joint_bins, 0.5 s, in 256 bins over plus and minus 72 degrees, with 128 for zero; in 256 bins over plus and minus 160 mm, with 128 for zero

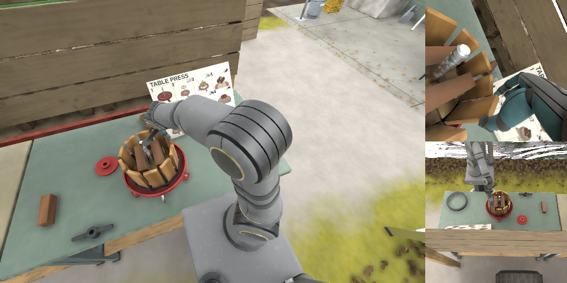R joints -53 8 -27 118 -24 24 24, 456 170 214, 0 -19 -98, 94 32 -6, 29, tips 12 11 105, 12 67 105, 5 38 53. Torso joints 586. Base. Camera 7 135 747, 54 -20 -82, -34 -94 0

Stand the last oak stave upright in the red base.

111 124 112 140 109 116 150 42 128 128 128 128 128 128 128 128 128 128 128 128 128
